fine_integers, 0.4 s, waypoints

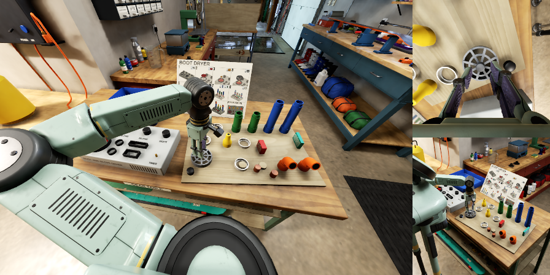R 584 89 83, 0 0 -100, -94 33 0, 38. Base. Camera 235 13 518, 69 11 -72, 16 -99 0
58352,8931,8335,-18195,25592,-34,3767,0,0,0

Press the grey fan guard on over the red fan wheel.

58584,8864,5543,-18193,25568,39,3767,-19,24,-1
